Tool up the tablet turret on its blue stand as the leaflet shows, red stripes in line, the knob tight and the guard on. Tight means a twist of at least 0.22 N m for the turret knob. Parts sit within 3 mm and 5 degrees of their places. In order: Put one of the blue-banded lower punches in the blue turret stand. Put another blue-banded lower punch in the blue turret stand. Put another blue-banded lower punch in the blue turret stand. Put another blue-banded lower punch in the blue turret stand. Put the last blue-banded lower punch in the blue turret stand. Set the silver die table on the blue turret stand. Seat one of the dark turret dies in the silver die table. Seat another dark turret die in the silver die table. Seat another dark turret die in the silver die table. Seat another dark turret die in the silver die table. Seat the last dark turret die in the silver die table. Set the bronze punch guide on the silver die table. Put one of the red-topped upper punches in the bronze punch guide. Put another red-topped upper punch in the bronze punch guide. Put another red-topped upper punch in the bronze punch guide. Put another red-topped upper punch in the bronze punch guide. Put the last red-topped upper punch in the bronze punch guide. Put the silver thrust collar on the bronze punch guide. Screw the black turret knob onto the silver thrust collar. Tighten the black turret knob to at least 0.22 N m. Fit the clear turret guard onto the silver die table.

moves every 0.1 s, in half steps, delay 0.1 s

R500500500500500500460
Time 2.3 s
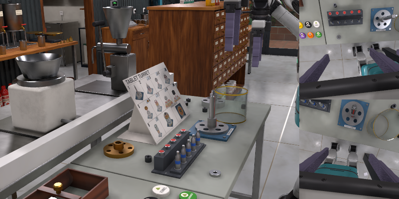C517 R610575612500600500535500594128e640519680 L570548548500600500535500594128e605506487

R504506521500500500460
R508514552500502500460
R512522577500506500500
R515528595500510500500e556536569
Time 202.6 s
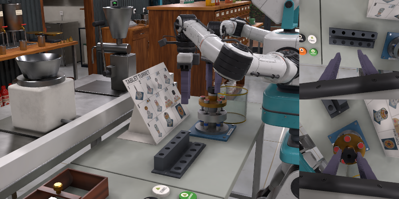C517 R569608628500600499456501590046e606546694 L532596554500600500520500598054e557547485

R498500503500602500500
R498500503501604498500e505476496
R498500503501604498500
R499500502500604500500
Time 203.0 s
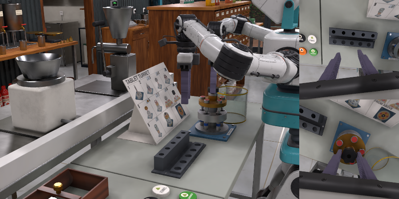C517 R569608628500600500529501596046e607543693 L533596554500600500520500598054e557547485

R499500502500604500500
R499500502500604500500
R499500502500604500500e506476494
R499500502498604499500
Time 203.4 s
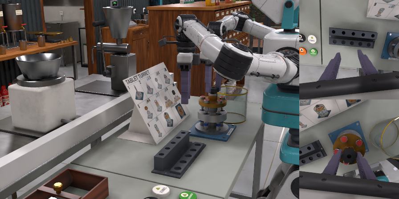C517 R569608628499600500588501547046e608539693 L532596554500600500520500598054e557547485

R499500502498604499500
R499500502498604499500e509474494
R499500502500602500500
R499500502500602500500
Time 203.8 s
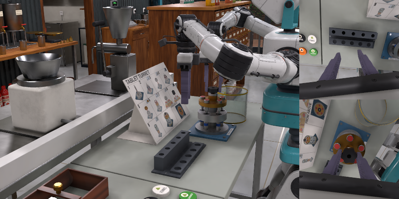C517 R569608628499600500596500471046e609533691 L533596554500600500520500598054e557547485

R499500502500604500500
R496500502498604499500e509472489
R496500502498602499500
R496500502500602500500
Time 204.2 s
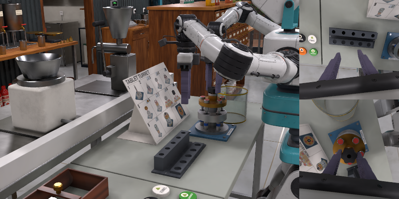C517 R570608628500600500548500412046e611528689 L533596554500600500520500598054e557547485

R496500502498604499500
R496500502498604499500
R496500502500602500500e513468482
R496500502499602502500
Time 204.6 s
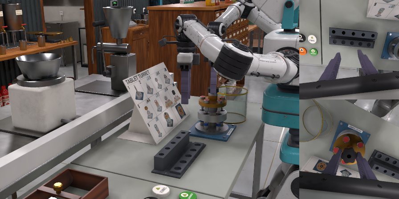C517 R570608628500600500473500404046e613522686 L533596554500600500520500598054e557547485

R496500502499604502500
R498500503499594502500
R498500503499564502500
R498500503499538502500
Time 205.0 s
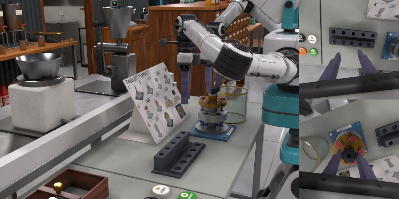C517 R570608628500600500416500445046e615516682 L532596554500600500520500598054e557548485

R498500503499530502500
R498500503499528502500
R498500503499528502500
R498500503499528502500
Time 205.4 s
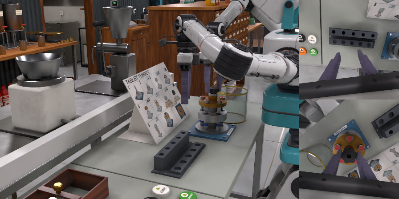C517 R569608628500600500406500465046e616513680 L532596554500600500520500598054e557548485

R498500503499528502500
R498500503499528502500
R498500503499528502500
R498500503500528500500
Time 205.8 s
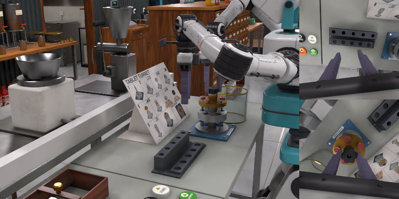C517 R569608628500600500401500485046e617512679 L532596554500600500520500598054e557548485

R498500503502530501500
R498500503502528501500
R499500502500518500500
hold
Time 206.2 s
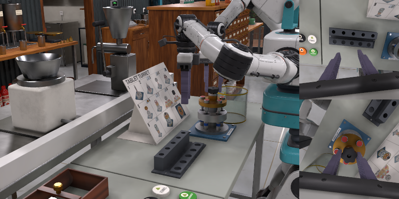C517 R569608628500600500400500502047e618510677 L532596554500600500520500598054e557548485

hold
R497500501500504500516
hold
hold
hold
